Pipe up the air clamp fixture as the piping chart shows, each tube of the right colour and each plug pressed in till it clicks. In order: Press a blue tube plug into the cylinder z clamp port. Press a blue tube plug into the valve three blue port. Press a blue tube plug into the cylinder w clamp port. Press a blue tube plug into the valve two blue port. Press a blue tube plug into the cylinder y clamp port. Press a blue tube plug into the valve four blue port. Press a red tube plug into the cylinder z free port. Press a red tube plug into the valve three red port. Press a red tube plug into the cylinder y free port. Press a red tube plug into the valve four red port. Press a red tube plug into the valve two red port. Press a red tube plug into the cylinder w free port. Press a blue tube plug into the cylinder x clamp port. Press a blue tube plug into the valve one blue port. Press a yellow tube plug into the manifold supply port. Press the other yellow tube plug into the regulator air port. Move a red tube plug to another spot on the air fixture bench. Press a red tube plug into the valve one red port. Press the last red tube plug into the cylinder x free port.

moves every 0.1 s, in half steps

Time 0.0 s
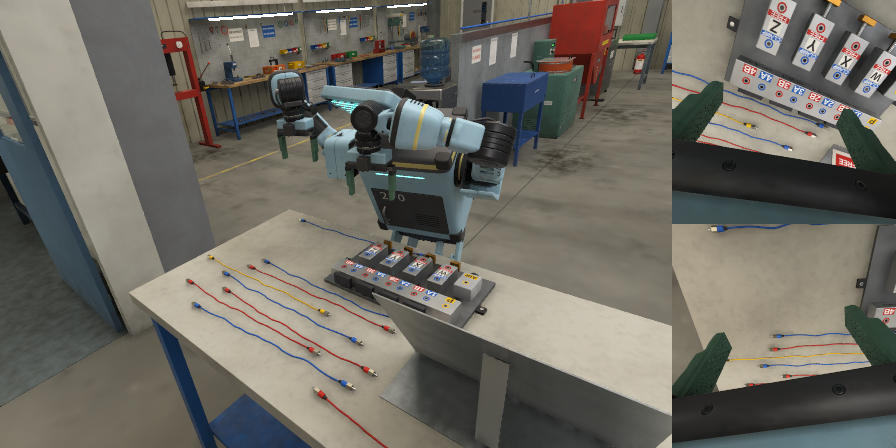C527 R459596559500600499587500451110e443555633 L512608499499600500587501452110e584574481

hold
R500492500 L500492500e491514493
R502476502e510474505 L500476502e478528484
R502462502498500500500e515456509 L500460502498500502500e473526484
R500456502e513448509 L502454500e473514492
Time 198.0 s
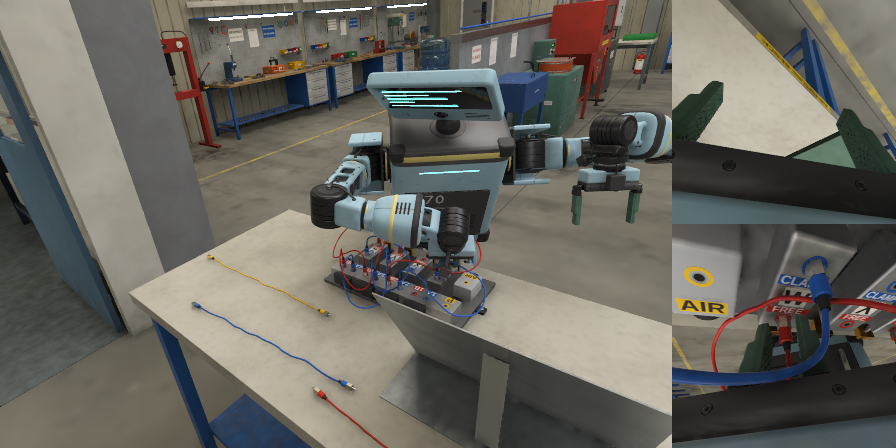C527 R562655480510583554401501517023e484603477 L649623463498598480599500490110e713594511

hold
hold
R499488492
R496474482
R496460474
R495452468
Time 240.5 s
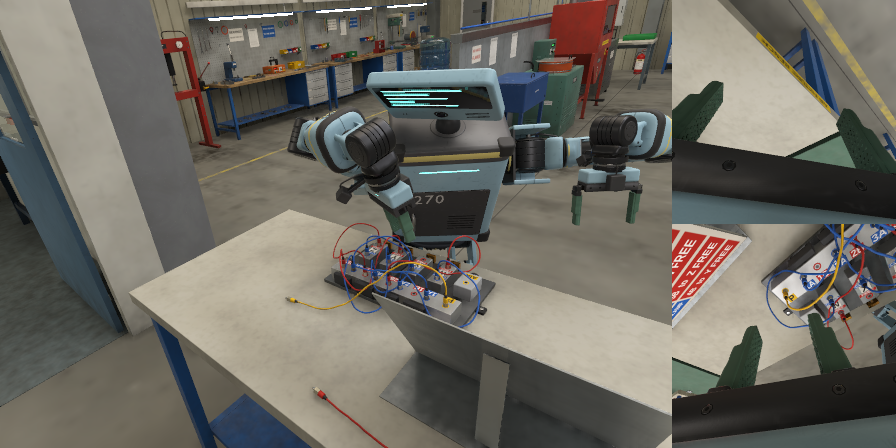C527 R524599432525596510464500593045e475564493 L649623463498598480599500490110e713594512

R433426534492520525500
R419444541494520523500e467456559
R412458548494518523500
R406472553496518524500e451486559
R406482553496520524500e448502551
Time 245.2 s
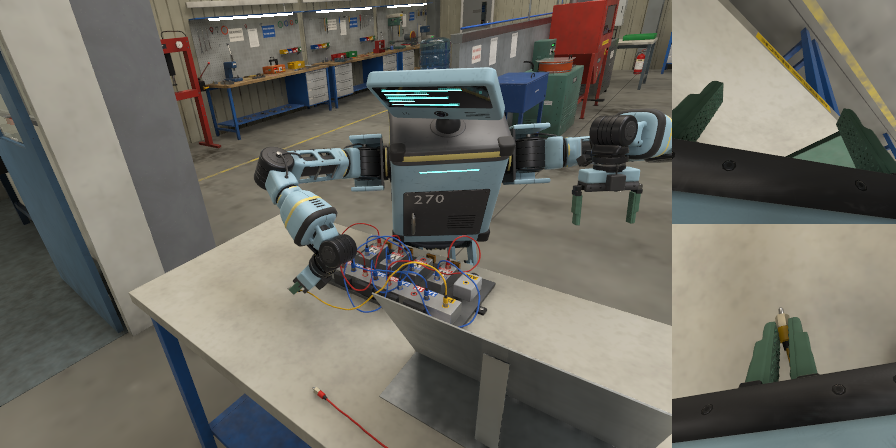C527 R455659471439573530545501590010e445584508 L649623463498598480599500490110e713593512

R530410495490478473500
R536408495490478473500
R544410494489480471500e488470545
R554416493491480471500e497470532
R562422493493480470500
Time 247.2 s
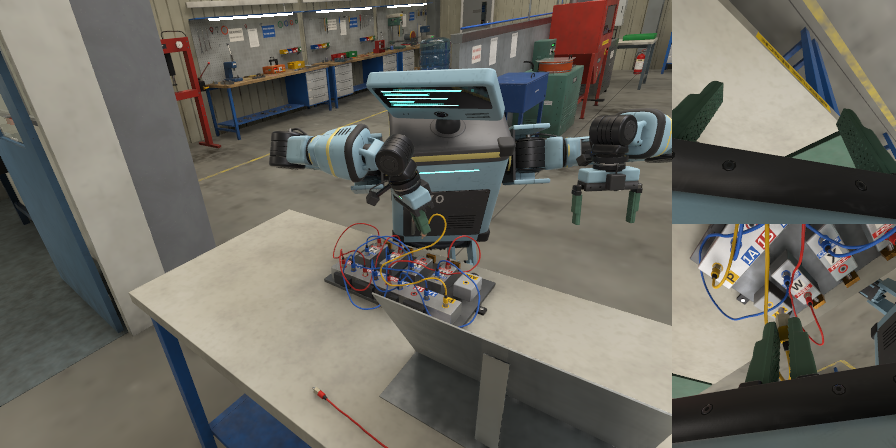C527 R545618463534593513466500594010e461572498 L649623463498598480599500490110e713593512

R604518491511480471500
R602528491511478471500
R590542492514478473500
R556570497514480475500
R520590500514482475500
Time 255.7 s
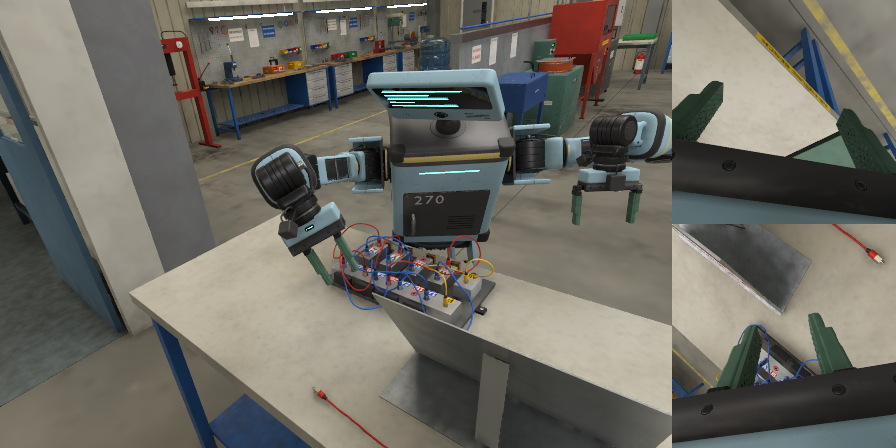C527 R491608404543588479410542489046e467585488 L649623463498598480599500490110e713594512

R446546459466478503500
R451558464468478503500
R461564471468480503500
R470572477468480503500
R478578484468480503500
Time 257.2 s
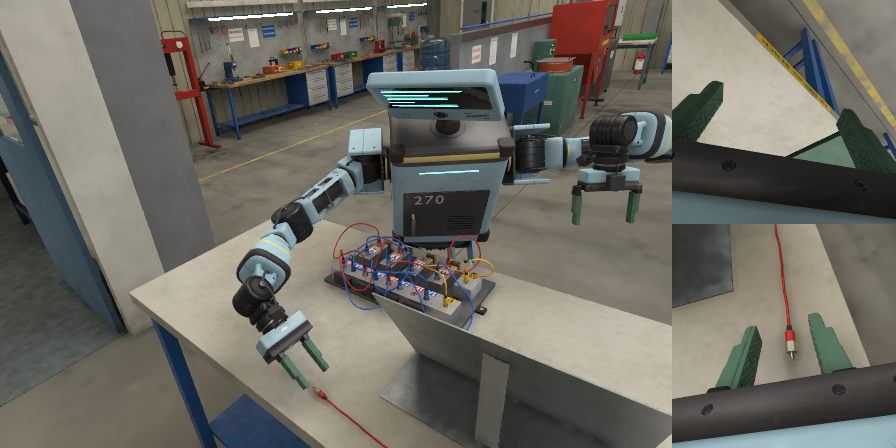C527 R475660391561557445433500425046e455624497 L649623463498598480599500490110e713594512

R500508500
hold
hold
R513520487502504504480
R524538476505508506500
R520538482
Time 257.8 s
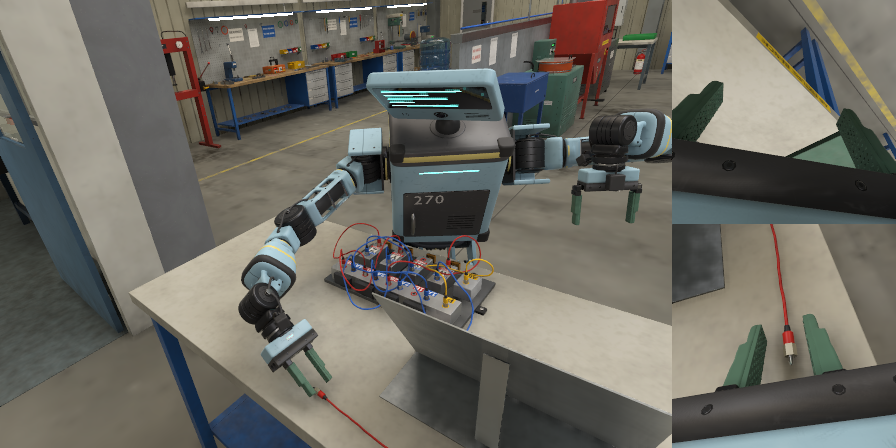C527 R478665389559559445431500427029e458625495 L649623464498598480599500490110e713594512

R505528493
R500518500
R500510500
hold
hold
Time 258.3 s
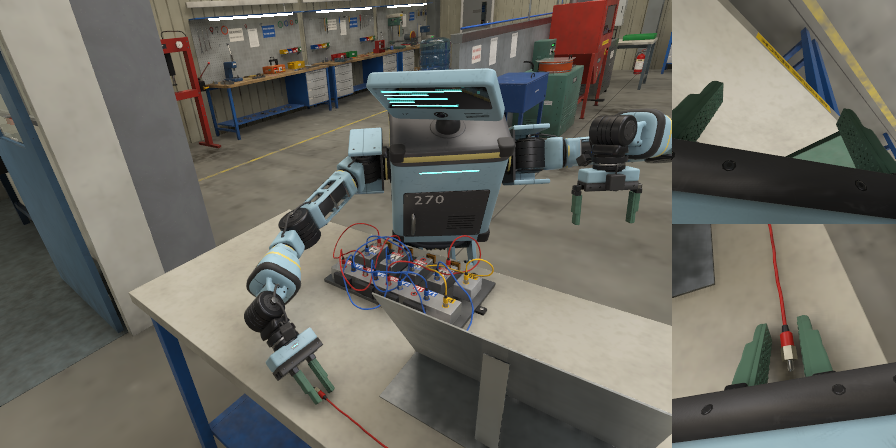C527 R478669388558559444431500428026e460627494 L649623464498598480599500490110e713594512

R500506500500500502474
hold
hold
hold
hold
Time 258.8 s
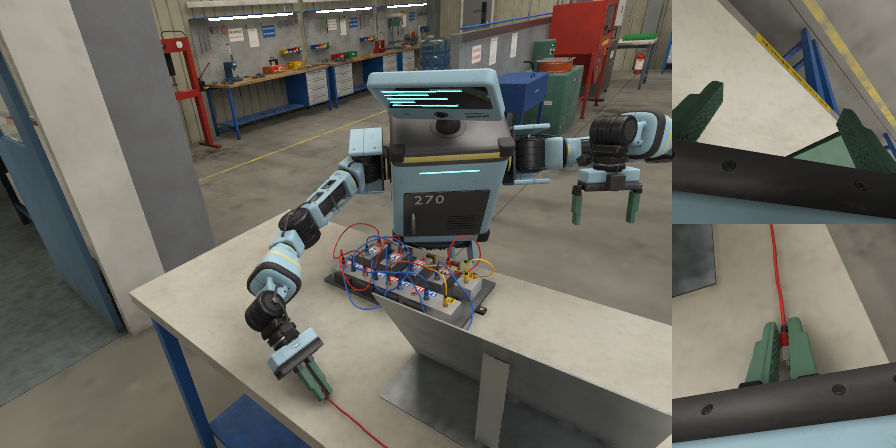C527 R479669388558560444431500428010e460627494 L649623464498598480599500490110e713594512

hold
hold
R485496513
R473484531e457488536
R462472546e444482551
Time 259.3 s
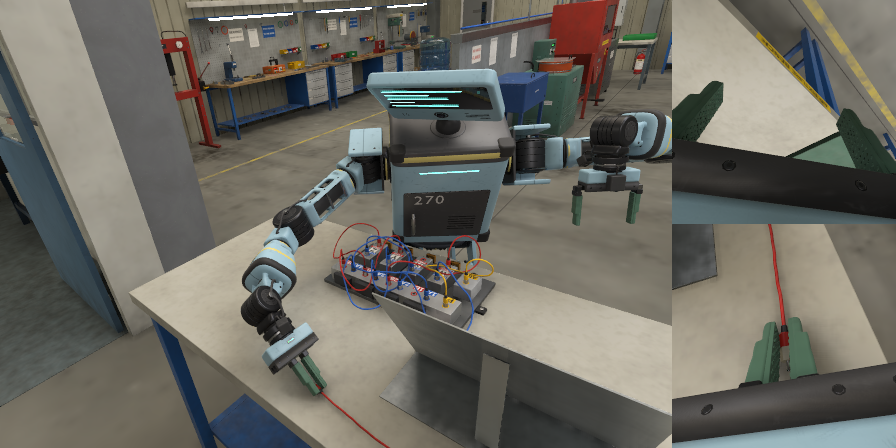C527 R475667392557560444430499428010e455626498 L649623463498598480599500490110e713594512

R457466554500502498500
R448470567
R440472576500502498500
R435480582
R435486582
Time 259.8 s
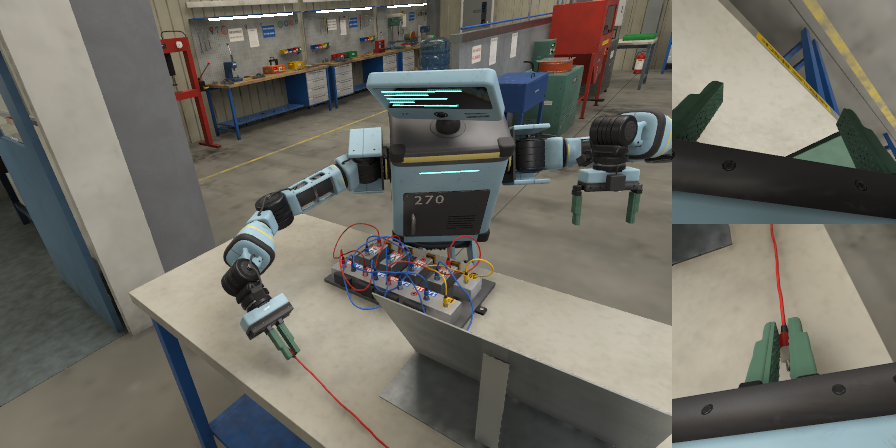C527 R459660411556559443429500430010e439622517 L649623463498598480599500490110e713594512

R435490582500500500500
R435492580500502500500
R433494582500502498500
R433496582
R433496582
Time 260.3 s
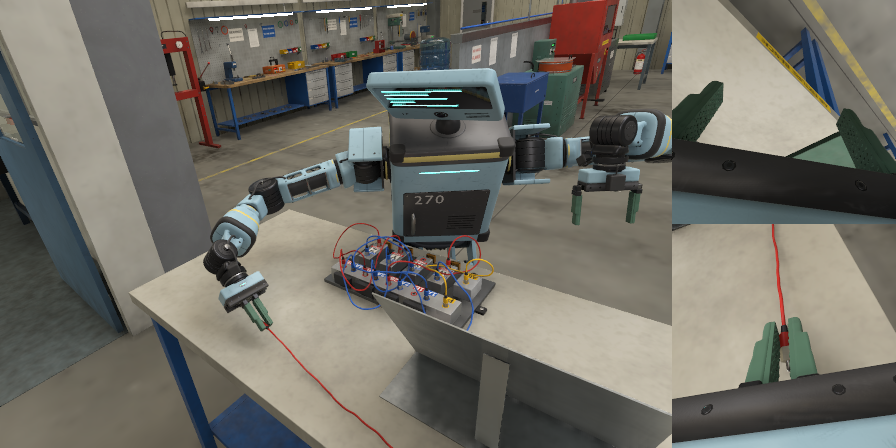C527 R441658433556559442428500431010e431617538 L649623463498598480599500490110e713594512

R435498582500502500500
R435500582
R433500582500502498500
R433500582
R433500582500502500500
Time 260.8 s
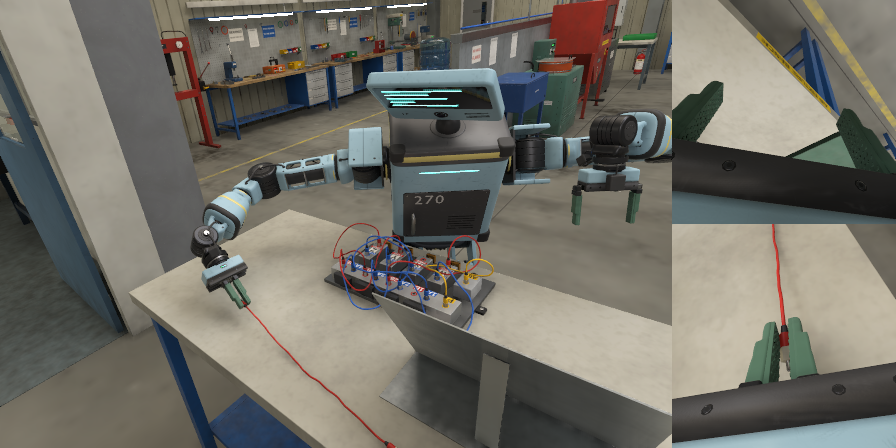C527 R422658455555558440427500432010e428610553 L649623463498598480599500490110e713594512

R435502582
R433502582
R435504582500502500500
R435504582
R437508580
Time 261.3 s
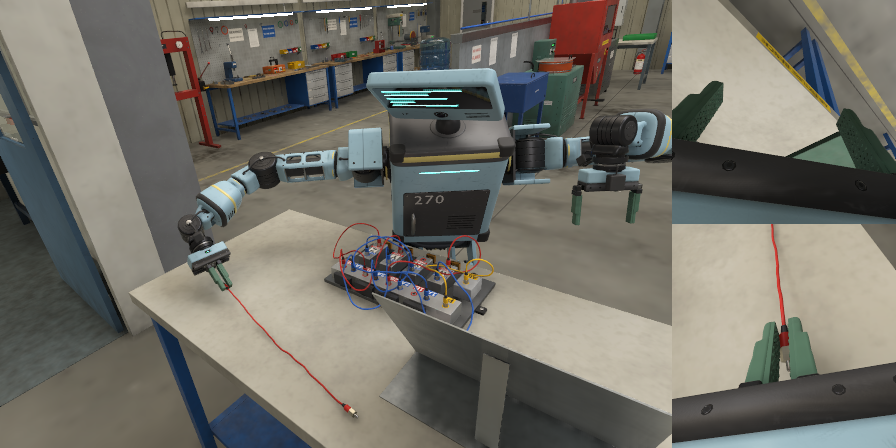C527 R404659477554558439425500433010e428604561 L649623463498598480599500490110e713594512

R438512576500502498500
R448518565
R458524552
R469524539
R478522528
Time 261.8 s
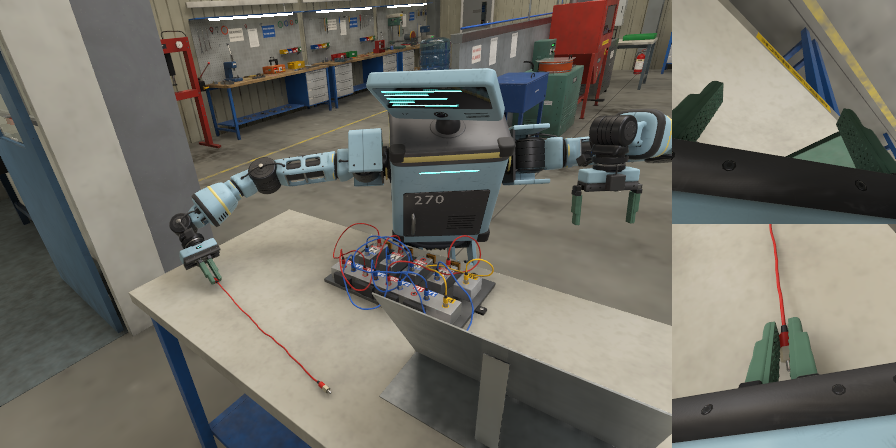C527 R392664492554557438425500434010e428608559 L649623463498598480599500490110e713594512

R489524515
R496524502
R500520500
R500512500500500500516
hold
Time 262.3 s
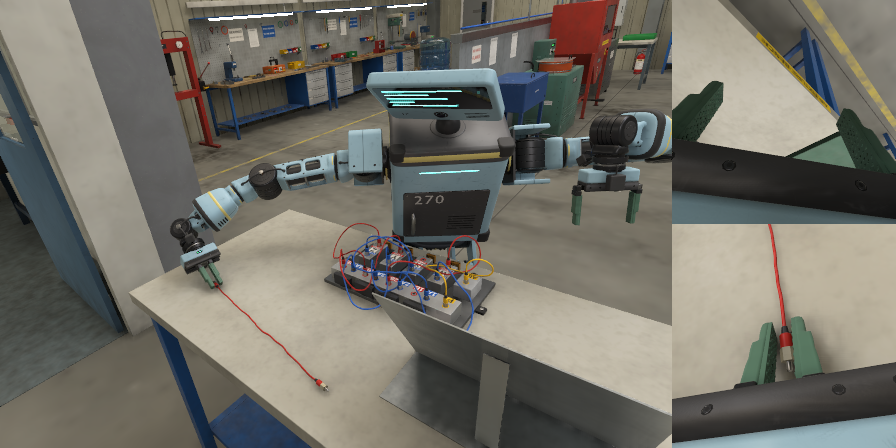C527 R391669493554557438425500434023e428612556 L649623463498598480599500490110e713594512

hold
hold
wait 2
R491490511
R484476520
R482458520
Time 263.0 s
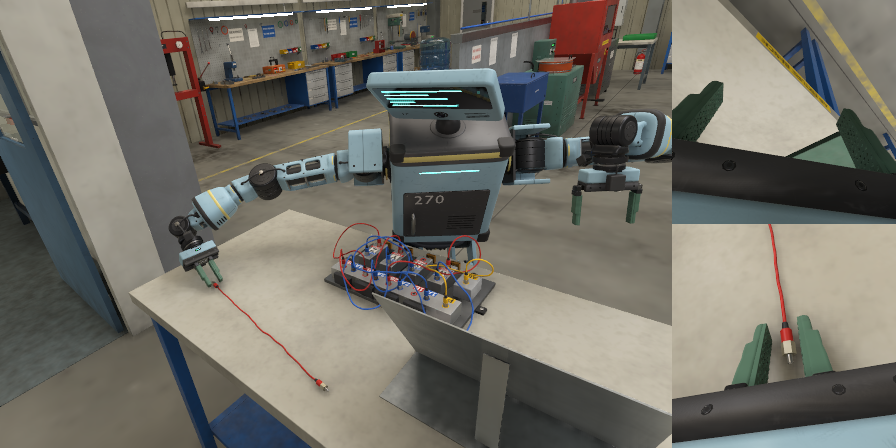C527 R389667495554557438425500434026e428612556 L649623463498598480599500490110e713594512

R485442515
R493424509
R504418498
R527430469
R551448439498500498500e501468536
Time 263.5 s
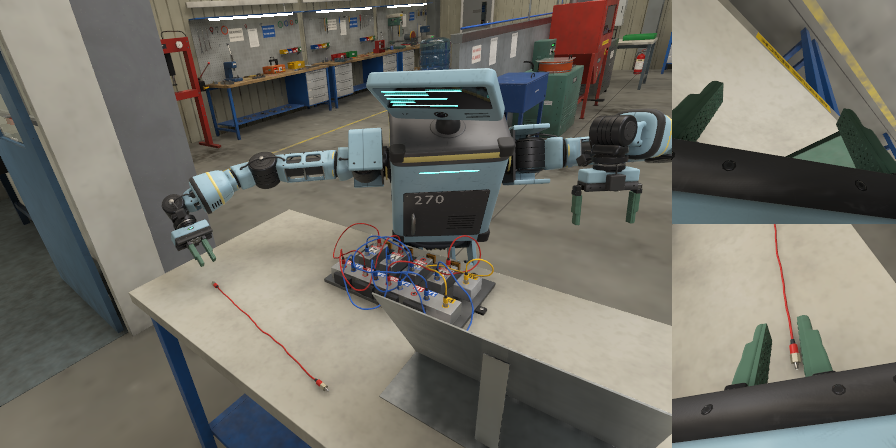C527 R389648495554558439425500434026e428602562 L649623463498598480599500490110e713594512

R565472420
R569490416498500498520
R573504415498498498500
R573510413
R573514413498500498500
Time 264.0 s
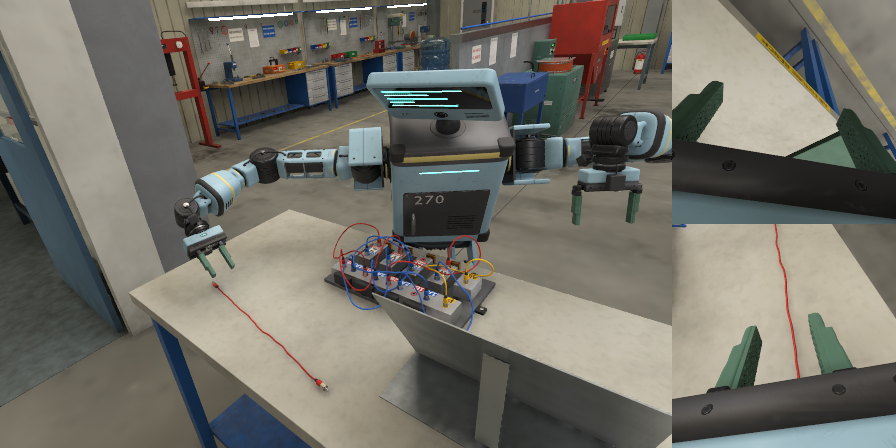C527 R409645473555556438426500433046e428601564 L649623463498598480599500490110e713594511

R573514415498500498500
R571516417498500498500
R571516415498500498500
R573518415498500498500
R573518415498498498500
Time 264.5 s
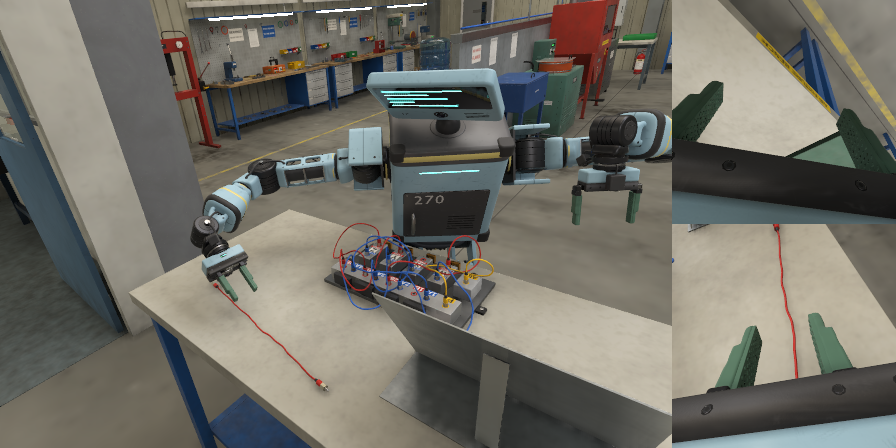C527 R429649450557554438426501433046e428608554 L649623463498598480599500490110e713594512

R571518415
R571518415498500500500
R571518417496500498500
R571518417e516528434
R573520415
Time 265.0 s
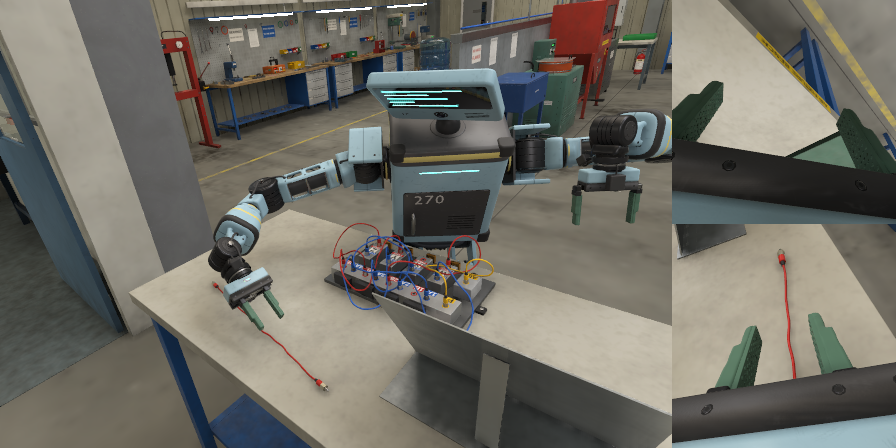C527 R449654428558552437427500432046e431618538 L649623463498598480599500490110e713594512

R571520415498500500500
R569522420498500498500
R567518422498500498500
R560516432
R549512443498500498500
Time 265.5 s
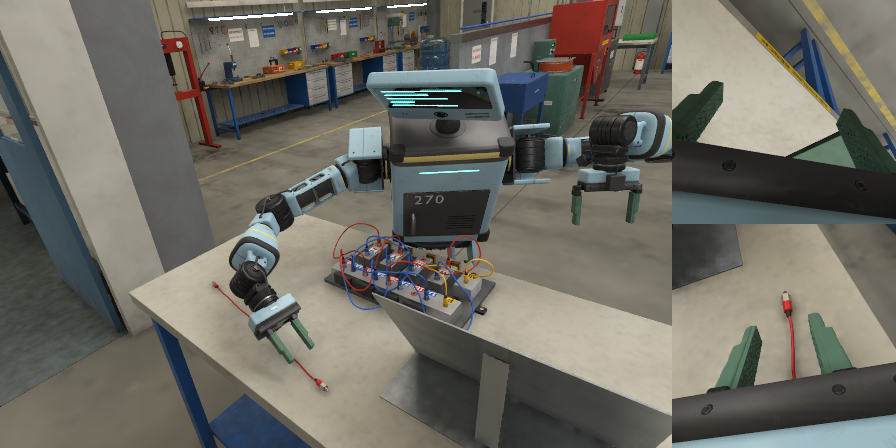C527 R467659406559551437427500432046e440625518 L649623463498598480599500490110e713594512

R536510457
R527506467
R515502483
R504502496
hold
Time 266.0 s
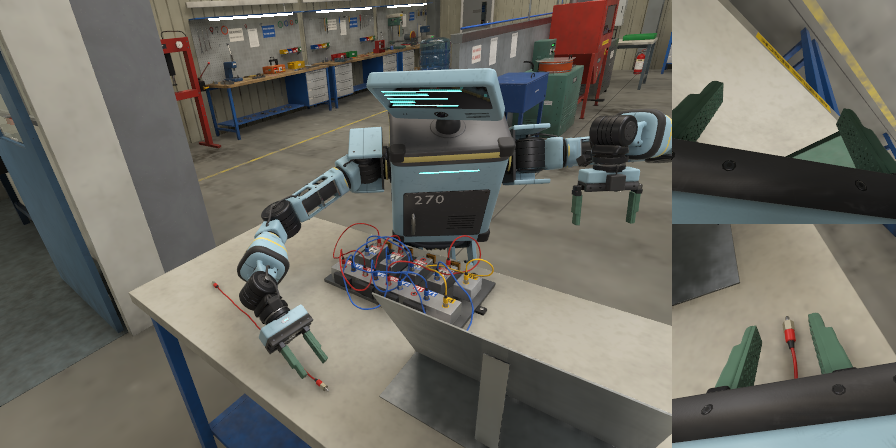C527 R473661399559550437427500432046e444627511 L649623463498598480599500490110e713594512

hold
hold
R511520487500498500480
R520538476
R516540480
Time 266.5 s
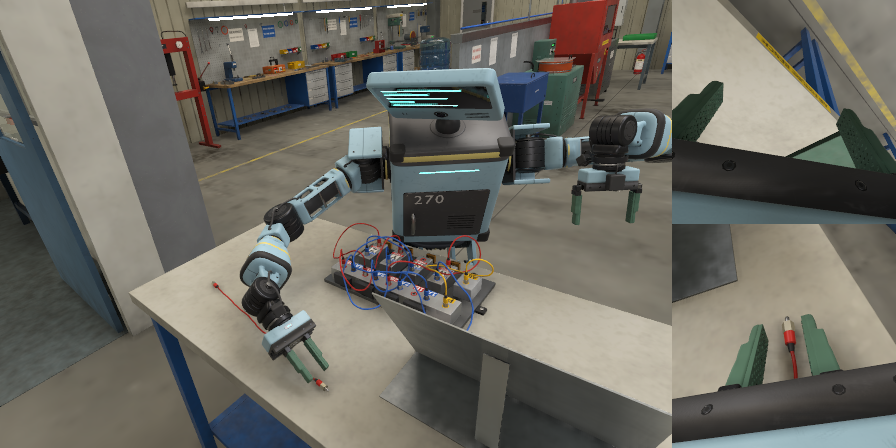C527 R476665397560550437428500431027e447629508 L649623464498598480599500490110e713594512

R503526494
R498516500
R498510502
hold
hold
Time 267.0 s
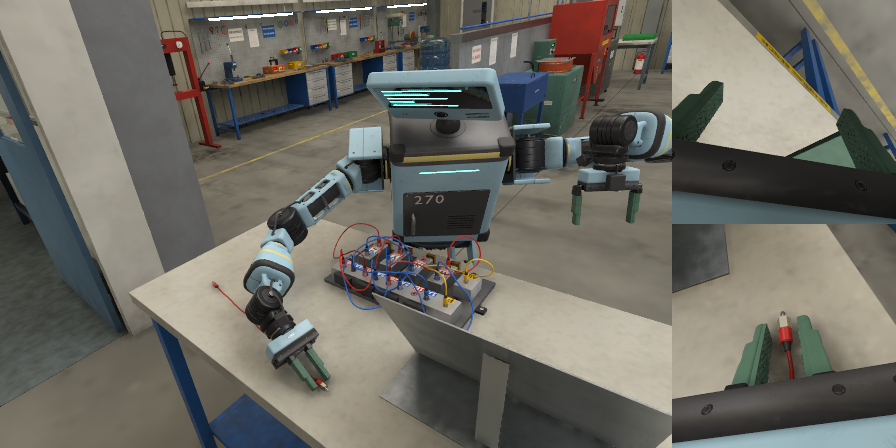C527 R476669396560549437428500431026e449631507 L649623463498598480599500490110e713594512

R500504500500500502474
hold
hold
R498504498
hold
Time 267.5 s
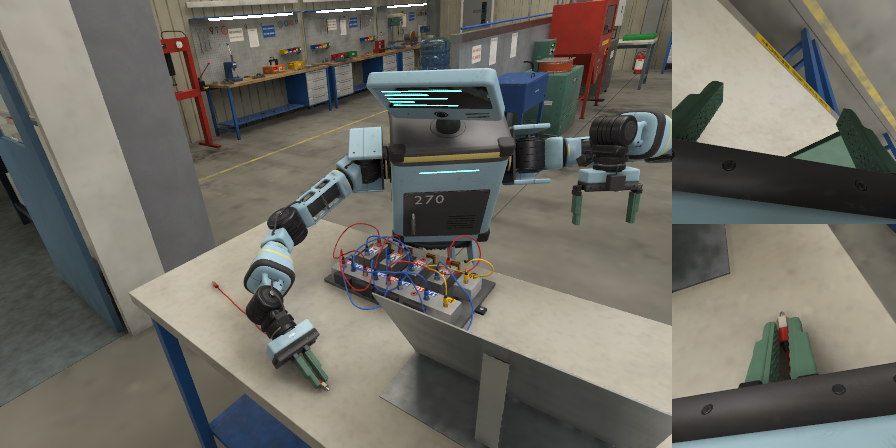C527 R476669396560550437428500431010e449631507 L649623463498598480599500490110e713594512

hold
R502484502
R507462505504502500500
R509444507514510499500
R511438507524516500500
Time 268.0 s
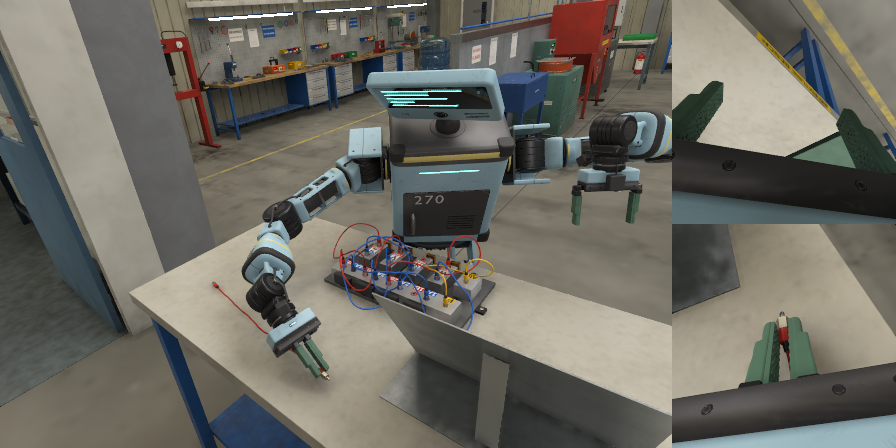C527 R478660397557554438424505435010e446626509 L649623463498598480599500490110e713594512

R511430509530520501500e484428495
R513424511532522501500e488424495
R513422513532522499500
R515426515532522499500
R518424517532522501500
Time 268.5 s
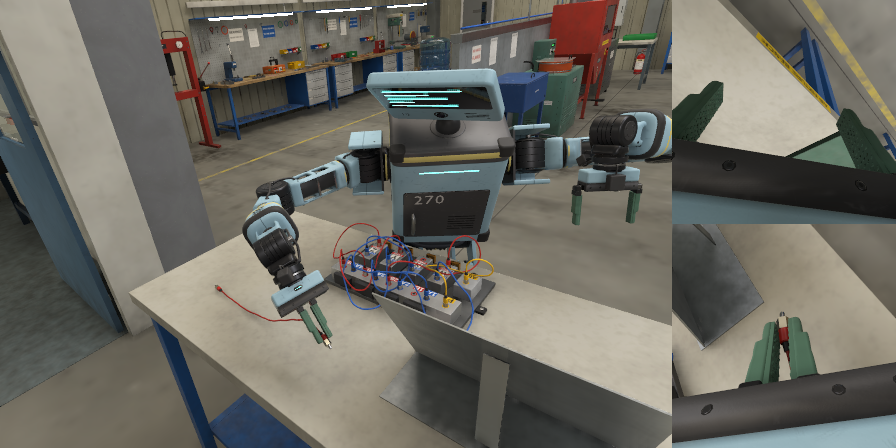C527 R481640401544572446413520455010e444609507 L649623463498598480599500490110e713594511

R522426520534522501500
R530432525532520499500
R537438531532520499500
R542446538532522499500
R546456544532522501500
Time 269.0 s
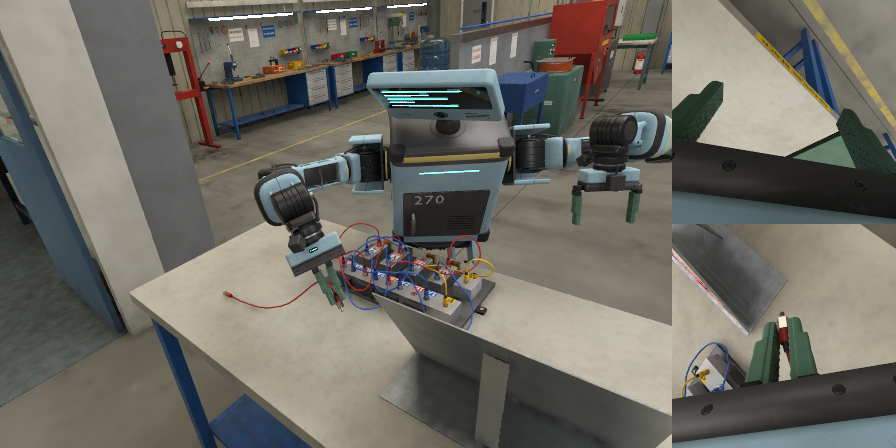C527 R490624410535586462406529481010e448595502 L649623463498598480599500490110e713594511

R553466550534520501500
R555474551534520499500e519464486
R559482555532522499500e519468488
R559488557532522501500e519474488
R559496557532520501500e521482484
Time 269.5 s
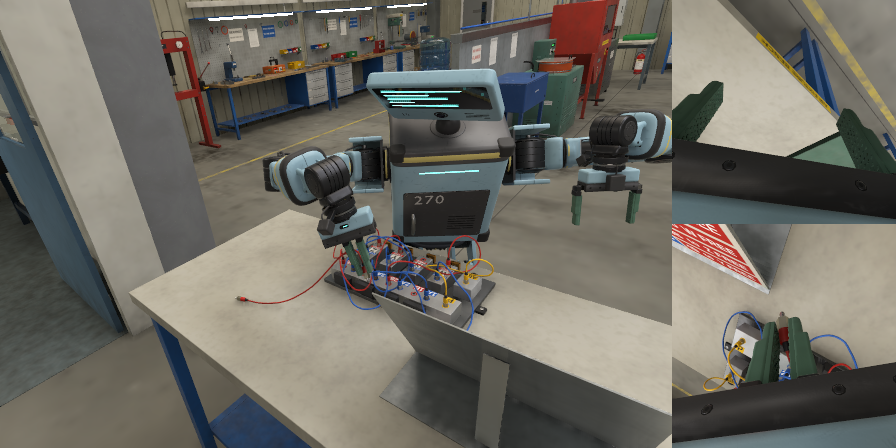C527 R505618425528595484405530509010e453586499 L649623463498598480599500490110e713594511

R559498555532520499500e521484484
R559500557534520499500e519484488
R557502557532522499500
R559506557532522499500
R559506557532520499500
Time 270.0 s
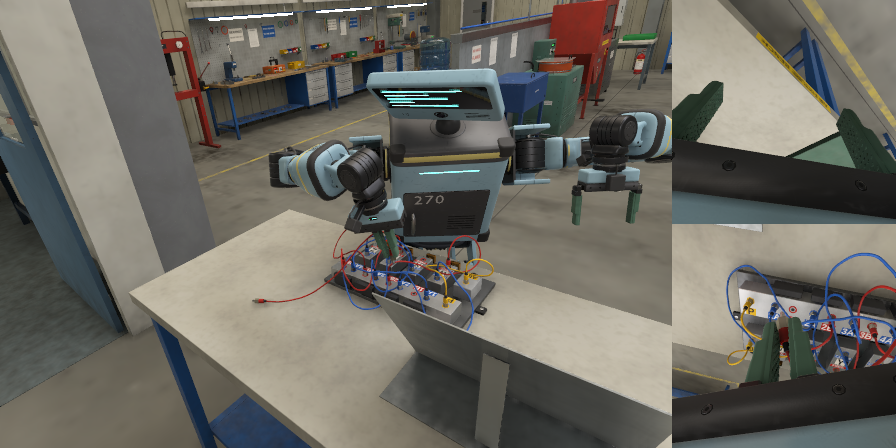C527 R521619441527596507410523536010e458583496 L649623463498598480599500490110e713594511

R557512557534520499500
R555518555534522499500
R548534548532520501500
R538552539532520501500
R520568522532522499500
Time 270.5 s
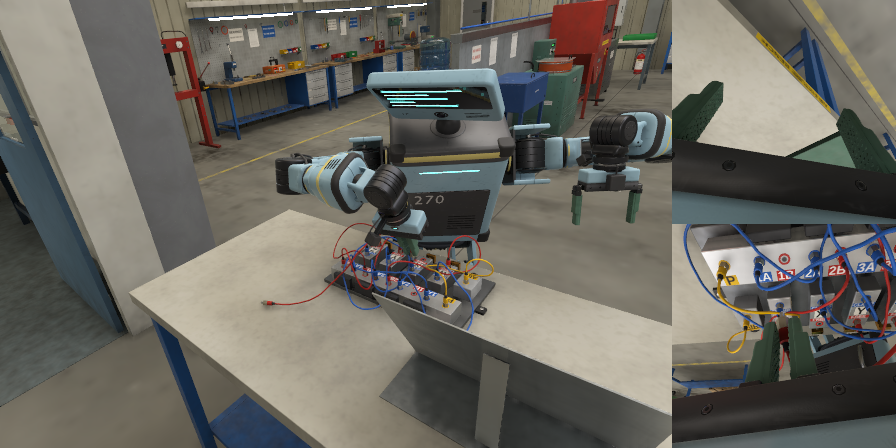C527 R533628454530590531419507558010e462586491 L649623463498598480599500490110e713594512

R505576508530520499500
R498570502518512500500
R500560500e500522496
R500548500
R500538502
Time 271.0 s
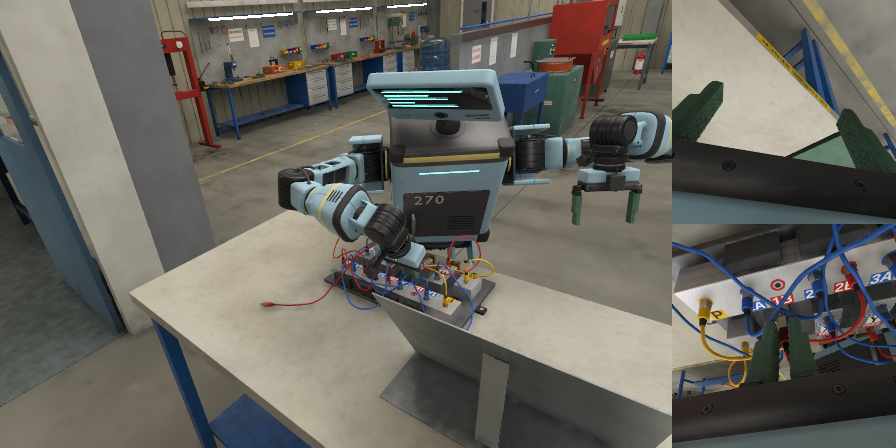C527 R533645454532587538424500564010e463594489 L649623464498598480599500490110e713594511

R500530500
R500522500
R500512500
hold
hold
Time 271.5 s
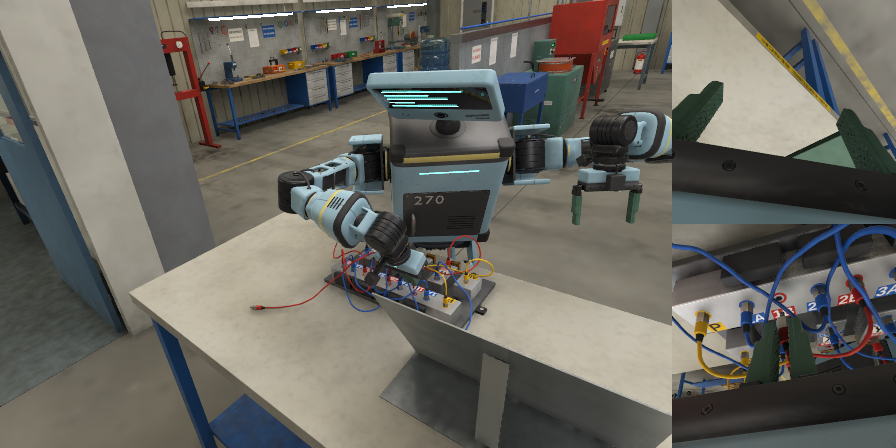C527 R533649454532587538424500564010e462596489 L649623463498598480599500490110e713594511

hold
hold
R514502497504500498500
R526504494508500495500
R520512496
R508518499
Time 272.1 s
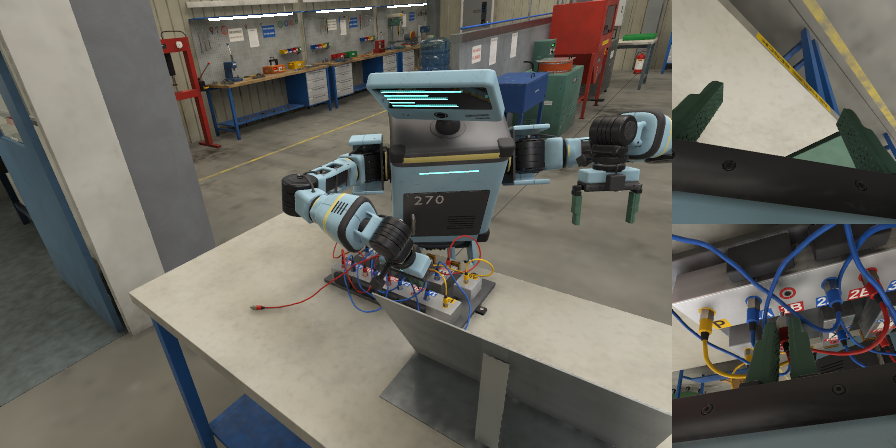C527 R537650454534585541423499564010e465598487 L649623463498598480599500490110e713594511

R502518500
R498516498
R490510499
R480506500
R474502502
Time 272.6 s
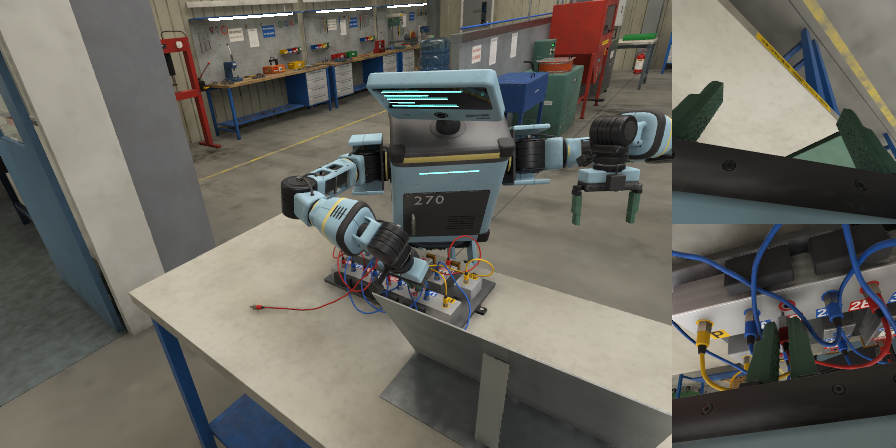C527 R535653454534585541423500564010e464600488 L649623463498598480599500490110e713594511

R472500502
R482500502
R496500500
R506500499
R512500499
